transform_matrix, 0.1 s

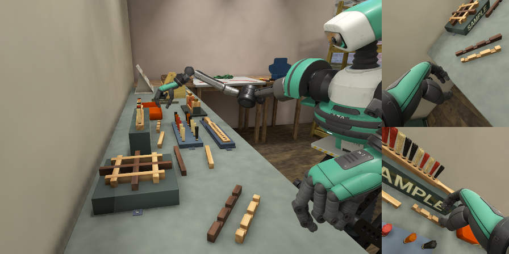R 538 -670 125, 19 -5 -98, 94 -27 20, 25, tips 15 27 125, 23 67 125, 6 67 125, -10 40 66, -22 39 60. L 542 282 130, -1 0 -100, -86 51 0, 27, tips 15 -26 124, 23 -68 126, 6 -67 125, -10 -40 66, -21 -39 60. Base. Camera 858 486 396, -36 -88 -31, -92 38 -1
right matrix: 0.273 0.942 0.194 0.538 0.962 -0.268 -0.051 -0.670 0.004 0.201 -0.980 0.125; gripper: 0.025; thumb: 0.015 0.027 0.125; index: 0.023 0.067 0.125; middle: 0.006 0.067 0.125; ring: -0.010 0.040 0.066; little: -0.022 0.039 0.060
left matrix: -0.512 -0.859 -0.006 0.542 -0.859 0.512 -0.002 0.282 0.005 0.004 -1.000 0.130; gripper: 0.027; thumb: 0.015 -0.026 0.124; index: 0.023 -0.068 0.126; middle: 0.006 -0.067 0.125; ring: -0.010 -0.040 0.066; little: -0.021 -0.039 0.060
base: 0.000 0.000 0.000

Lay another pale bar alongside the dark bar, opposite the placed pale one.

right matrix: 0.298 0.932 0.206 0.550 0.955 -0.290 -0.066 -0.689 -0.002 0.216 -0.976 0.101; middle: 0.006 0.066 0.125; little: -0.021 0.039 0.060
left matrix: -0.512 -0.859 -0.006 0.542 -0.859 0.512 -0.003 0.281 0.005 0.004 -1.000 0.130; middle: 0.006 -0.068 0.125; ring: -0.010 -0.041 0.065; little: -0.022 -0.039 0.059
